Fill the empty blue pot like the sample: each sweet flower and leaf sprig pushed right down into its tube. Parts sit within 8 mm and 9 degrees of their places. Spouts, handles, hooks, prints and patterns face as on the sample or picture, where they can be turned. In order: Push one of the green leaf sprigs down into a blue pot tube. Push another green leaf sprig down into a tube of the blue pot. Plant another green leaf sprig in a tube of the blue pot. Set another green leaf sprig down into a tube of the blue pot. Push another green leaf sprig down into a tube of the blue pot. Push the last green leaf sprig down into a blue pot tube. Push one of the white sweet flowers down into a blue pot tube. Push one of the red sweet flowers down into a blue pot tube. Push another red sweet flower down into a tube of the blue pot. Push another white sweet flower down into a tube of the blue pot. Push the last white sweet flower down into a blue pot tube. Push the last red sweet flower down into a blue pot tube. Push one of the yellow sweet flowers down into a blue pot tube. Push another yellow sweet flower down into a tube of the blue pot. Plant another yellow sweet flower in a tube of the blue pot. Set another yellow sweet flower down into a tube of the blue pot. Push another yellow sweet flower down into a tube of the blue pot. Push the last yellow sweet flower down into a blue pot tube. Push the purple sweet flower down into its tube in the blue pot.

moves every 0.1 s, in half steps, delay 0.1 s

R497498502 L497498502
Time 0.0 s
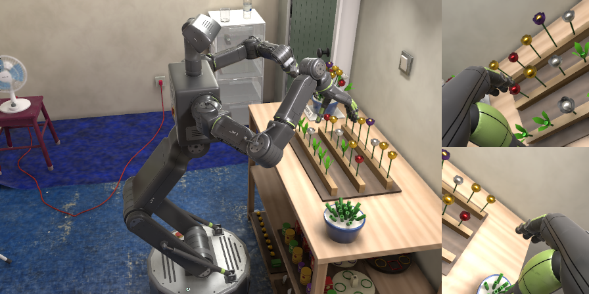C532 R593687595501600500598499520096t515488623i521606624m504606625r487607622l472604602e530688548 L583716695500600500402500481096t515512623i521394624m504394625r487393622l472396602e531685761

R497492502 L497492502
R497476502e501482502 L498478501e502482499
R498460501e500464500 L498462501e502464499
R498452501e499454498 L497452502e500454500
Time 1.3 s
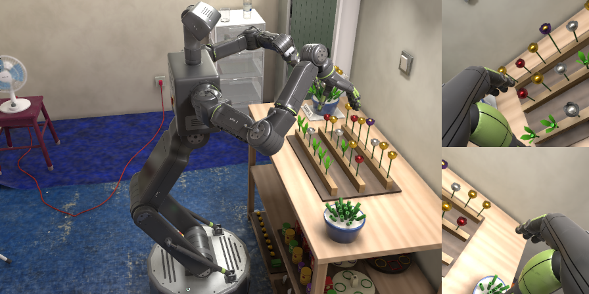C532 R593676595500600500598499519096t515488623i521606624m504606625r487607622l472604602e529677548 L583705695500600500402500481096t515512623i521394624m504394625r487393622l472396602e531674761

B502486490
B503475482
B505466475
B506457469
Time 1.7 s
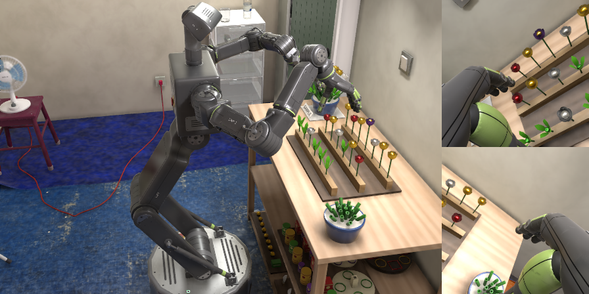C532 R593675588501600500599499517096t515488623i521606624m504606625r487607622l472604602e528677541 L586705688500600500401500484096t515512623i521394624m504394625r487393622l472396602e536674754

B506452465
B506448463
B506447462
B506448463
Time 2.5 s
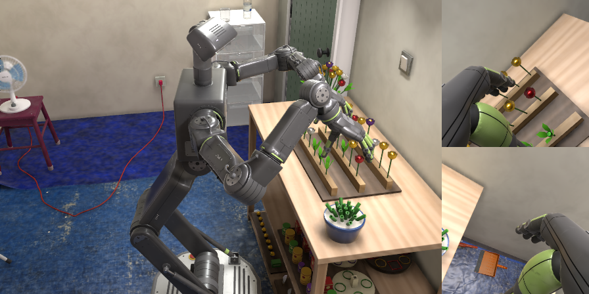C532 R584676519501600501600499496096t515488623i521606624m504606625r487607622l472604602e511677490 L598705619500600501400500505096t515512623i521394624m504394625r487393622l472396602e563674696

B502483487
B501492495
B503494495
B507486489
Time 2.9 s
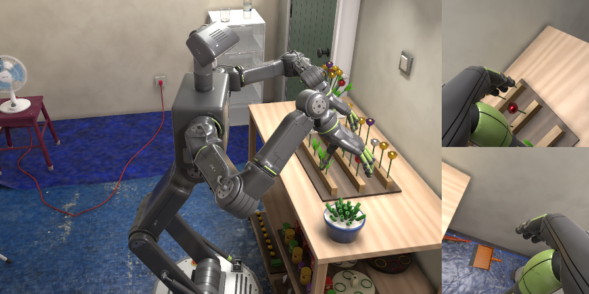C532 R580676506501600501600499491096t515488623i521606624m504606625r487607622l472604602e506677480 L599705605500600501400500509096t515512623i521394624m504394625r487393622l472396602e567674685

L501500494 B511474480
B516463472
B519456466
B521451463
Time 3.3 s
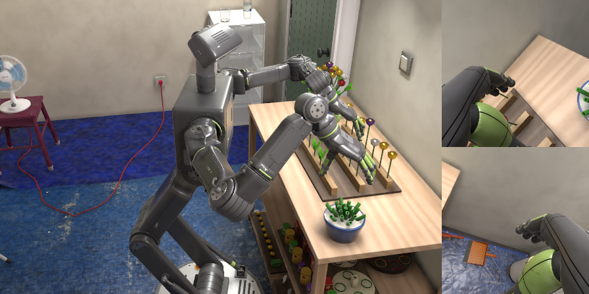C532 R578675493501600499599499486096t515488623i521606624m504606625r487607622l472604602e502677468 L602705590500600500401500515096t515512623i521394624m504394625r487393622l472396602e575674667

B522448461
B522448460
B520451462
B518456466
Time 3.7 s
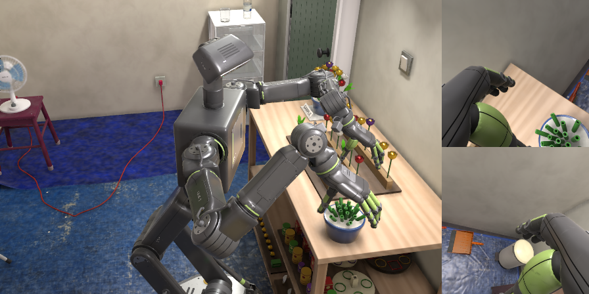C532 R569676451501600500596500473096t515488623i521606624m504606625r487607622l472604602e489677436 L606705545500600501404500528096t515512623i521394624m504394625r487393622l472396602e591674624

B516463471
B513471477
B508481485
B504492494
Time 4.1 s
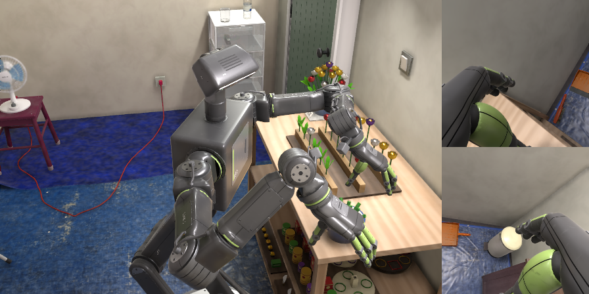C532 R560676428501600501594500465096t515488623i521606624m504606625r487607622l472604602e481677422 L605705519500600501407500536096t515512623i521394624m504394625r487393622l472396602e596674603

hold
hold
hold
hold
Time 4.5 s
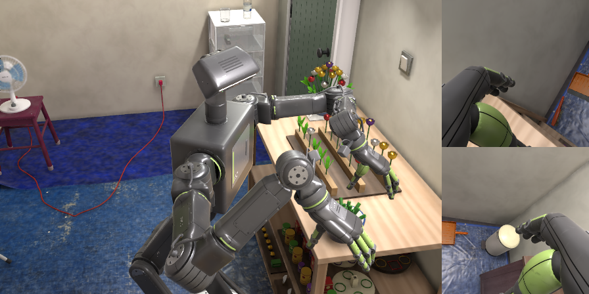C532 R560675429501600500594499465096t515488623i521606624m504606625r487607622l472604602e482677422 L605705519500600500407500536096t515512623i521394624m504394625r487393622l472396602e596674602

R496502490
hold
hold
hold
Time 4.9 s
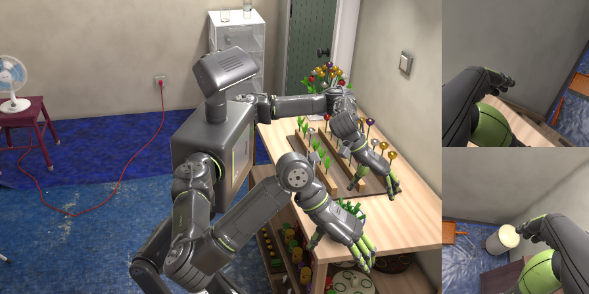C532 R560676427501600500593500464096t515488623i521606624m504606625r487607622l472604602e481677422 L605705517500600501407500536096t515512623i521394624m504394625r487393622l472396602e596674601

R499496506 L499498506
Li499500500m500505500r500501500
Li497500500m500529496r500518501l500505503
Li496500500m501553477r501547490l503533506
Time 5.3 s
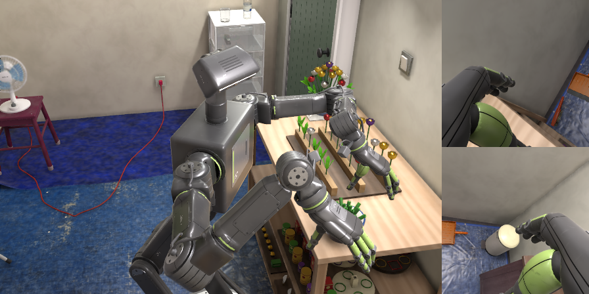C532 R560675428501600500594499465096t515488623i521606624m504606625r487607622l472604602e481677422 L605705518500600500407500536096t515512623i521394624m504395625r487393622l472396602e596674601

Li495500500m502552460r502562461l507560489
Lm502530456r502543450l507556460
Lr501516458l502528455
Lm500501489r501502481
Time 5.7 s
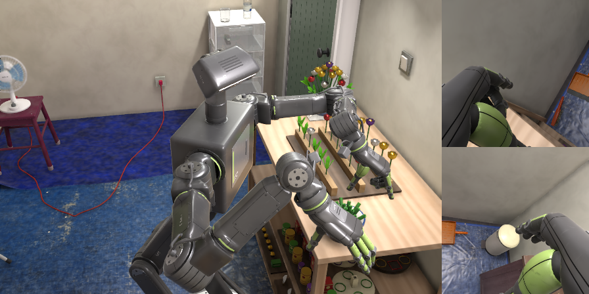C532 R560676427501600500593500464096t515488623i521606624m504606625r487607622l472604602e481677422 L605705518500600500407500536072t515512623i515395624m506455586r489458586l478457591e596674601

Lm500501497l501500492
Lr500500498l501500498
Lr500500499l501500498
Lr500500499l500499497
Ll500500498
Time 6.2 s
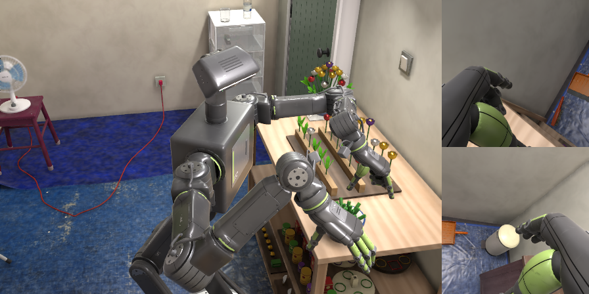C532 R560676427501600500593499465096t515488623i521606624m504606625r487607622l472604602e481677422 L605705518500600500407500536072t515512623i515395624m506457575r490460566l479461561e596674601

hold
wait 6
R475496506500504500500 L498502527t500491502i500515502
R450496507500508500500 L496506554t500488502i500517502
R424496510500516500500 L494512581500504500500t500487501i500515501
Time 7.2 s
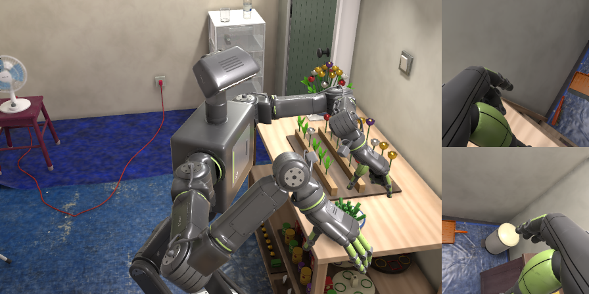C532 R555676427501600500592499462096t515488623i521606624m504606625r487607622l472604602e477677422 L605706523500600500407500536058t515505625i515407626m506457575r490460566l479461560e596675607

R406496511500524500500 L493516599500506500500t500490500i500511500
R400498510498528501500 L494520605500506500500t500491500i500510500
R399500508498530501500 L496522604500506500500t500490500i500509500
R400500505501530502500 L495522602501506502500t500490500i500504500e462516610
